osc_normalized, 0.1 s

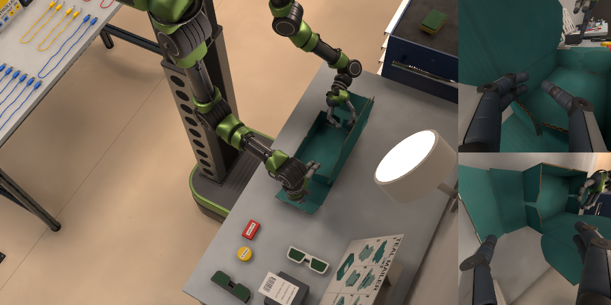R 466 -213 145, 6 64 -77, -4 77 64, 126, tips 0 -72 146, 12 71 147, -12 71 147. L 462 95 85, 61 -78 -14, -78 -58 -23, 20, tips 0 19 145, 12 -18 146, -12 -18 147. Base. Camera 821 -954 1832, -34 37 -86, 85 51 -12

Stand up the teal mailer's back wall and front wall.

[-0.009, -0.054, -0.008, -0.061, -0.014, -0.014, -0.65, 0.000, 0.011, 0.002, 0.000, -0.016, 0.001, 0.000, -0.016, 0.001, 0.000, 0.000, 0.000, 0.000, 0.000, 0.000, 0.68, 0.000, 0.000, 0.000, 0.000, 0.000, 0.000, 0.000, 0.000, 0.000, 0.000, 0.000, 0.000]
